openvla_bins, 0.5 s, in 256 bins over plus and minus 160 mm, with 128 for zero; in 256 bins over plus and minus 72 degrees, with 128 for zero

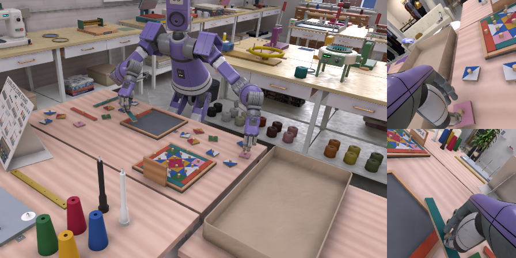R -345 -110 1676, -7 88 47, -32 42 -85, 4, tips 15 37 125, 24 56 126, 6 56 126, -10 41 65. L 241 80 1453, -6 89 46, 12 -45 88, 23, tips 15 -28 125, 24 -66 126, 6 -66 125, -10 -40 67. Base. Camera 777, 7 -88 -46

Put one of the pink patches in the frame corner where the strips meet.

185 160 76 130 100 113 0 128 128 128 128 128 128 128 128 128 128 128 128 128 128 128 128 128 128 62 128 128 128 128 128 128 128 128 128 128 128 128 128 128 128
